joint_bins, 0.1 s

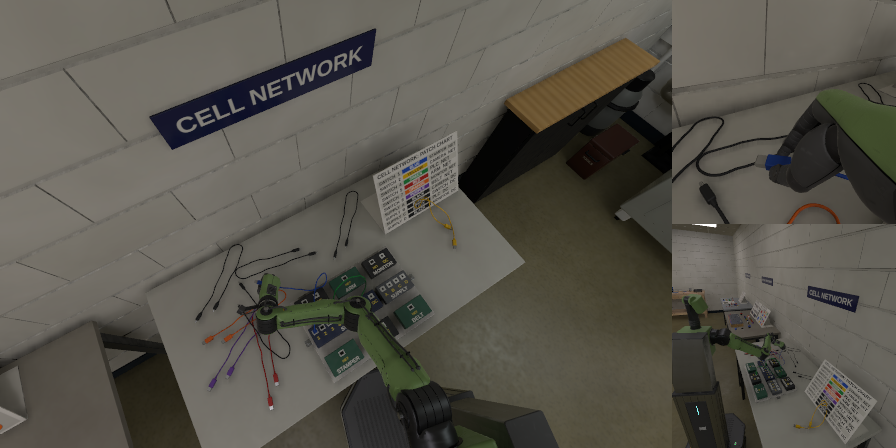R joints 12 54 85 -95 120, 440 -654 939, 33 -37 -87, -54 -83 14, 3, tips 16 35 124, 16 59 125, 7 45 63, -10 42 56. Torso joints 711. Base. Camera 270 -300 2116, -12 -40 -91, -97 25 2

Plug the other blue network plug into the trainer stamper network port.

126 132 138 127 118 0 128 128 128 128 128 128 128 128 128 128 128 128 128 128 128 128
